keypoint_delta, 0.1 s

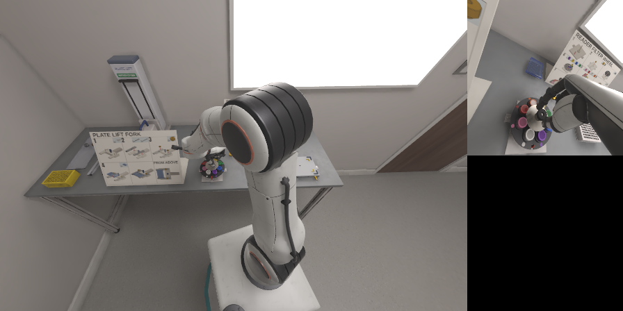R -122 677 541, 1 100 1, 32 -1 95, 0, tips 5 52 177, 38 82 179, 10 63 99, -14 59 88, -30 57 79. Base. Camera 767, 0 76 65, 100 0 0

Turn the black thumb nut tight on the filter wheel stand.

R501500499500500500500500500t512502499i492495497m500500499r500500500l500500500 B500500500
